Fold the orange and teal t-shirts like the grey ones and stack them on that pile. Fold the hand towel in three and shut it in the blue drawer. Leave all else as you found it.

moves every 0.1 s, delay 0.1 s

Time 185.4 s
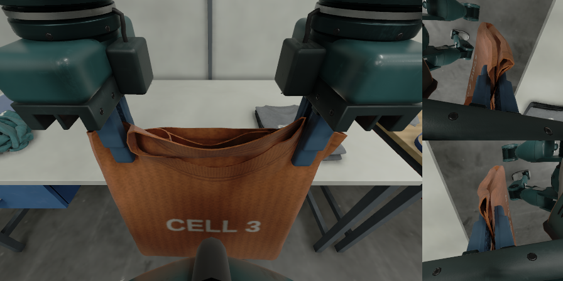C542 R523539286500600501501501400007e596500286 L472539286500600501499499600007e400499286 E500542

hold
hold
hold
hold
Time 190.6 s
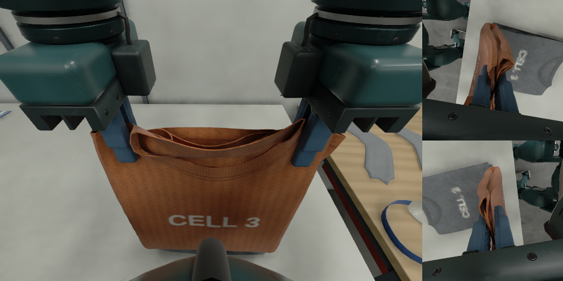C542 R523540287500600500501500400007e597501286 L473540287500600500499500600007e400500287 E500542

R503514505 L503514507499502501500
R502514508498501500500 L502515509498501501500
R501515513496501500500 L501515513496500500500
R501514517495500500500 L500514516496500500500
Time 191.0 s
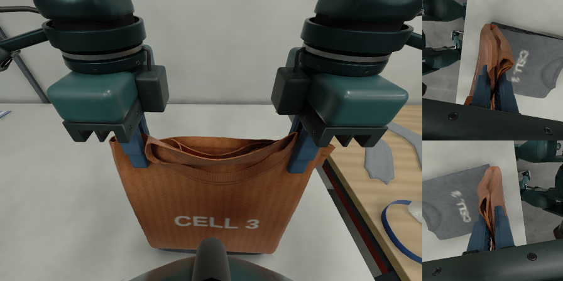C542 R524547290500600498499498400007e598504287 L474547290500600498501502600007e401503290 E500542

R500511517496500500500 L500511518496500500500
R500510516497500500500 L500509517496500500500
R500510517497500500500 L500510517497500500500
R500512518496500500500 L500512517497500500500
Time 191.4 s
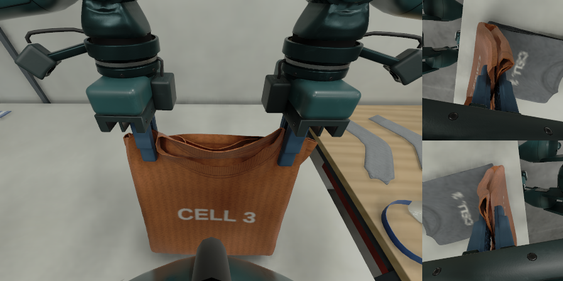C542 R525552297500600492499492400007e598509290 L474551298500600492501508600007e402508293 E500542

R500514517497500500500e498507505 L500514517497500500500
R501515517497500500500 L500515517497500501500
R500515517497500500500 L500515517497501501500
R500515517497500500500 L500516517497500500500e503509505
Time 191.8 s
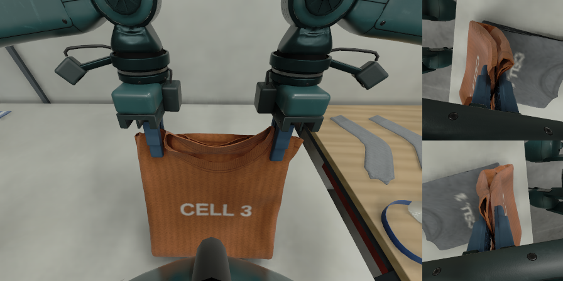C542 R525558305500599487499487401007e597513293 L474558305499599488501512599007e403513296 E500542

R500515517497500500500 L500516517497500500500e503507504
R500515517497500500500 L500515517497500500500
R500514516498500500500 L500514516497500500500
R500509510 L500509510
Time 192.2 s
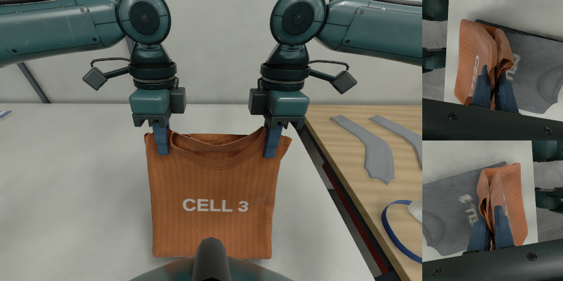C542 R525564312500599483499483401007e595518295 L474564313500599483501517599007e404516298 E500542

R500503503499500500500
hold
hold
hold
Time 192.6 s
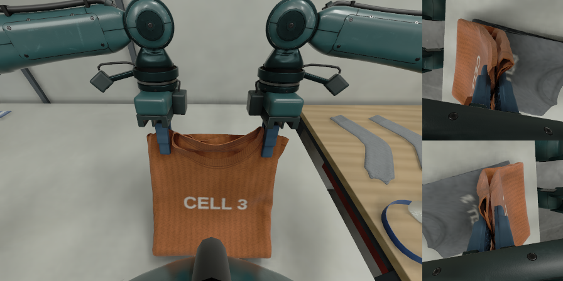C542 R525566314500598482499482402007e594519297 L474566314500598482501518598007e405518299 E500542

hold
hold
hold
hold
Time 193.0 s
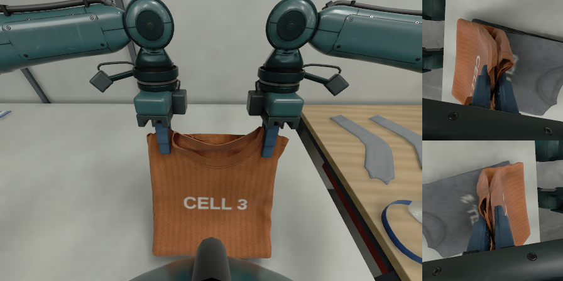C542 R525566314500598482499482402007e594519296 L474566314500598483501517598007e405518299 E500542

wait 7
R500502508499500500500 L500502507499500500500
R500504515498500500500 L500503515498500500500
R500505518497500500500 L500504518497500500500
R500504517497500500500 L500504517497500501500
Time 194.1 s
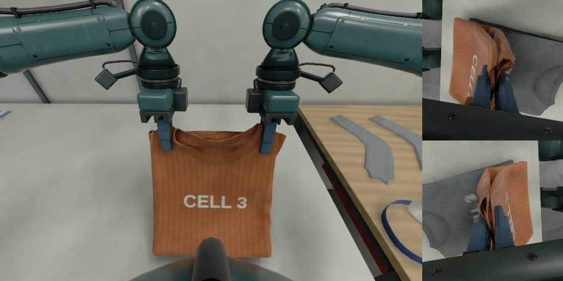C542 R525567318500598481499481402007e593520297 L474567319500598481501519598007e406519299 E500542

R501503517498500500500e493500504 L501504517498500501500
R501505517498500500500 L501505517498500500500
R500510517498500500500 L500510516497500500500
R500516517497500500500 L500516516497500500500
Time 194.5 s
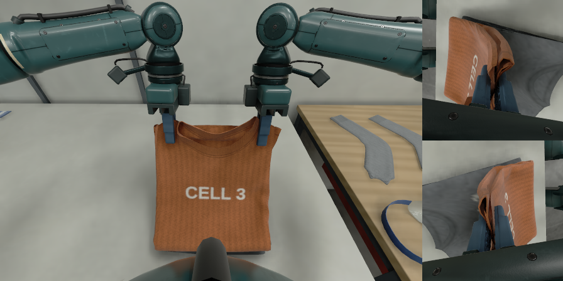C542 R525569325500597477499477403007e590521299 L475569326500597477501523597007e410521302 E500542

R500518517497500500500 L500518517498500500500
R500518516498500500500 L500518517498500500500
R500518516498500500500 L500517516498500500500
R500518516498500500500 L500518516498500500500e511507505
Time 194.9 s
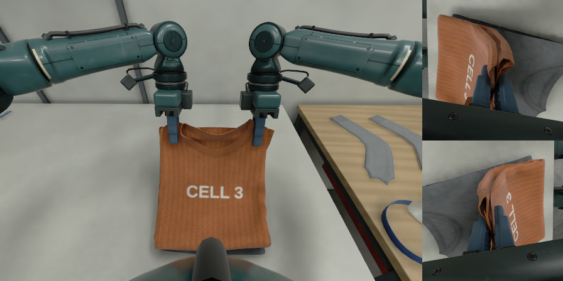C542 R525577332500596474499474404007e586526302 L474577333500597474501526597007e414526304 E500542

R500518516498500500500 L500518516497500500500
R500518516498500500500 L501518516
R500518515498500500500 L501518515498500501500
R500518513498500500500 L500517513498501501500
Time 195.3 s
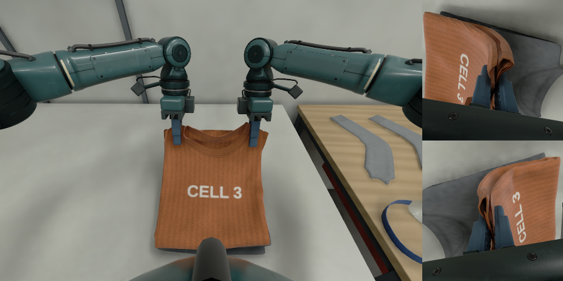C542 R525585339500596471499471404007e581530305 L475585340500596471501529596007e419529306 E500542

R500518513498500500500e488506504 L500517512498501500500
R500518513498500500500 L500517512
R500517513 L500517513498500500500
R500517512499500500500 L500517513
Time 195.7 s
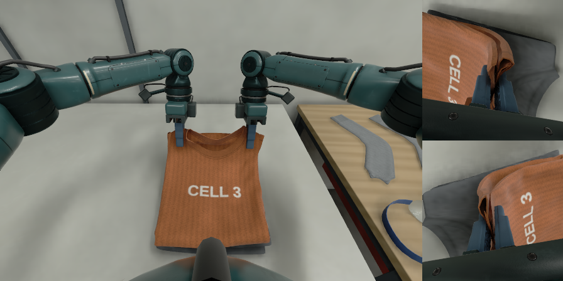C542 R525592345500595468499468405007e576533307 L475592346499595468502532595007e424534308 E500542

R500518512498500500500 L501518512498500500500
R500518512498500500500 L500518512
R500517511498500500500 L500516511498500500500
R500516510 L501515509
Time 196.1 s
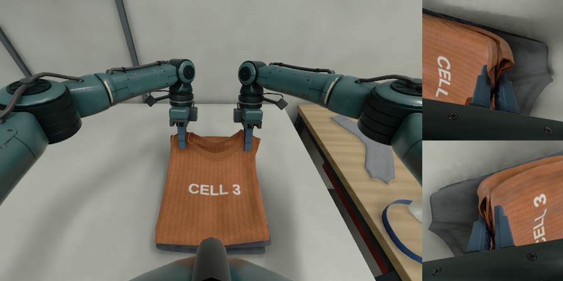C542 R525600350500594465499465406007e570539309 L475600351500594466502534594007e431539309 E500542

R500516508499500500500 L501515508499500500500
R500515508498500500500 L500515508499500500500
R500515508 L500514509498500500500
R500514508499500500500 L501514508
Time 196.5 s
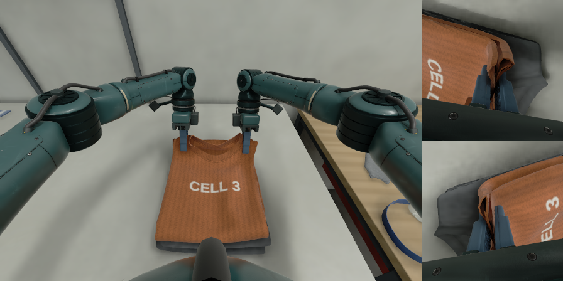C542 R525606354500593463499463407007e563543310 L475606355500593464502536593007e438543310 E500542

R500509505 L501509505499500501500
R500503502
L500500500500500500500
hold
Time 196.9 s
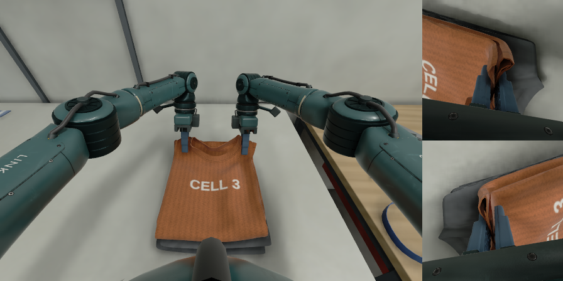C542 R525609356500593463499463407007e558546310 L475609356499593462501538593007e446546309 E500542

hold
hold
hold
R500503498498500500500 L499503498499500500500
R500507495497500500500 L499506495497500500500
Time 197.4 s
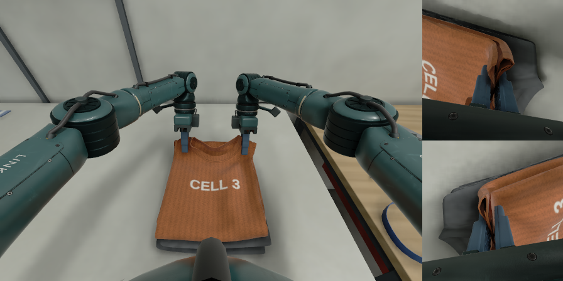C542 R525609356500593463499463407007e558546310 L475610356499593462501538593007e446546309 E500542

R500509494496500500500 L500508494496500500500
R500508494496500500500 L501508494496500500500
hold
hold
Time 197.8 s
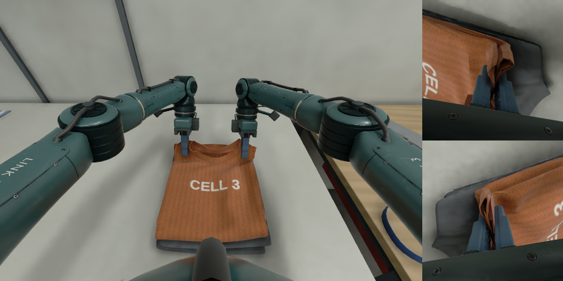C542 R525612354499591458499458409007e556548310 L475612354500591458501542591007e448548309 E500542

L499502499
hold
hold
hold
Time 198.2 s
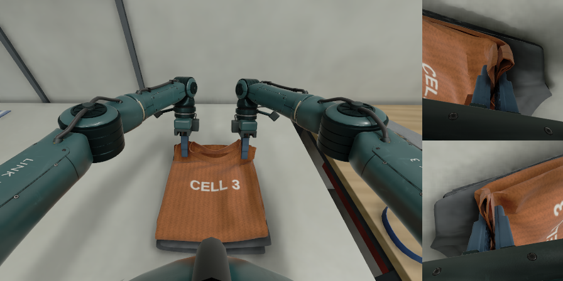C542 R525612353499591458499458409007e556549310 L475613354500591458501542591007e448549309 E500542

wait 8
R501501500501500500505 L500500500500500500505
R501500501501500500510 L500499501501500500510
R500499501501500500500 L500497502502500500500
R499497501502500500508 L500497502502500500509
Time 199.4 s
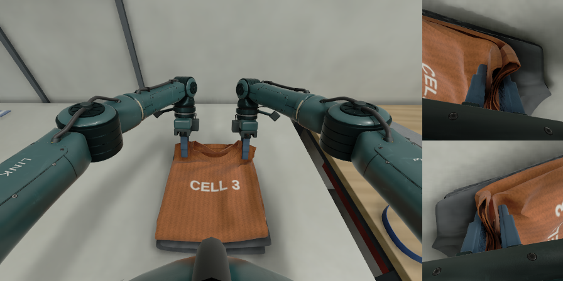C542 R525612354499591459499459409017e557548309 L475612354500591459501541591017e447549309 E500542

R500496502 L500497501
R501497503502500500508 L500497502502500500507e496493501
R500496507506500500500 L500496507506500500500
R500495511511500500506 L500496511511500500507
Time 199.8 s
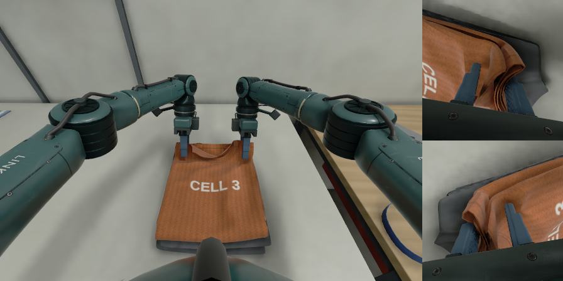C542 R525611355500592462499462408033e558548309 L475611355500593462501538593033e445547309 E500542

R500495512513500500500e518487500 L500496512513500500500
R500496513513500500500 L500495514513500499500
R500497514512500500500 L500496515512501499500
R500498515512500500503 L501498515512501499503
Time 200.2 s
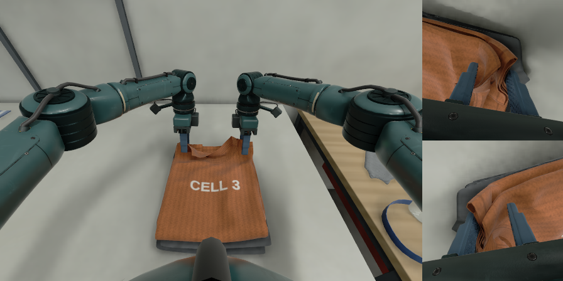C542 R525609360500598480499480402039e565543309 L475609361500598480501520598040e437543310 E500542

R501499516513501500500 L501499515513500500500
R500499515513500500500 L501499516513500500500
R500498515512500500500 L500498516513500499500
R500496515512500500504 L500496514512500499504
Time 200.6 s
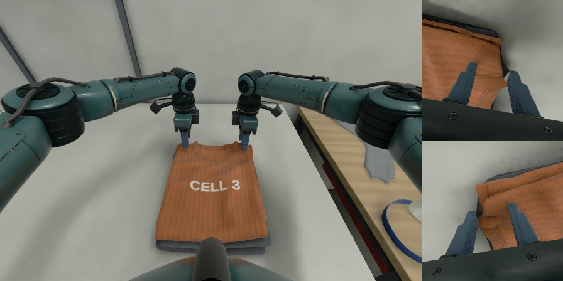C542 R525608367500600498499498400042e569541309 L475608368500600498501502600043e432540310 E500542

R501486510509500500500 L500486509509500500500
R500475503506500500503 L501475503506500500503e491481498
R500469500505500500500 L500469500505500500500
R502469497504500500504 L497469498504500500504
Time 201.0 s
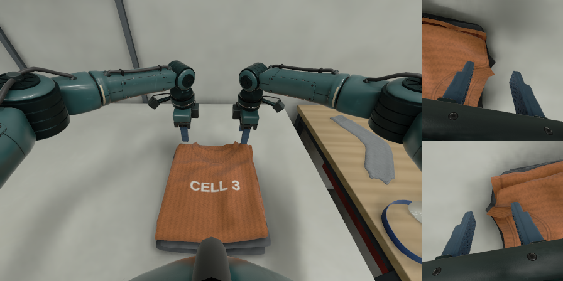C542 R526601370500599511499511401049e573537308 L475601371500599511501489599050e428537309 E500542

R510473487501500500500 L489473488501500500500
R520475477498500500504e529481488 L479476478498500500504
R525476472496500500500 L474477472496500500500
R525477471496500500504 L473477471495500500504
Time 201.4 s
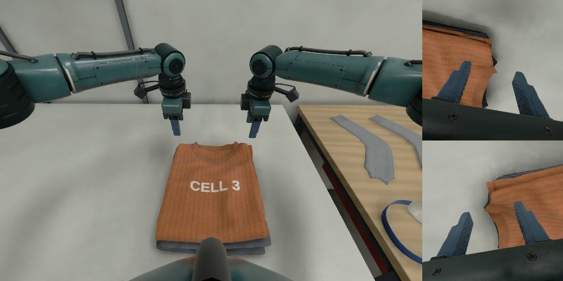C542 R531589363500599512499512401057e582529305 L469590364500599512501488599058e419529306 E500542

R525478470496500500500 L474478471495500500500
R525477470495500500504 L474478472496500500504e470486483
R525477470495500500500 L473477471496500500500
R525477470495500500504 L473477471495499501504
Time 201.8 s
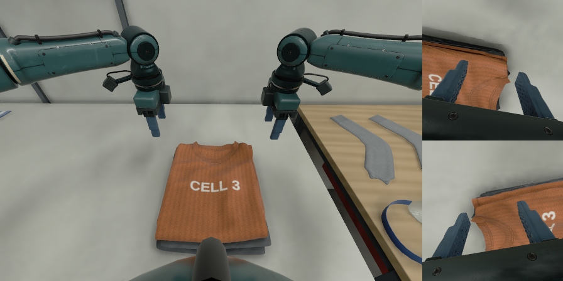C542 R542580351500600506499506400065e595524297 L458579352500600507502493600066e404524300 E500542

R525477470495500500500 L474477471495499501500
R523478473496500499500 L476478473495500500500
R514486483 L484487483
R505495494498500500500 L494496494
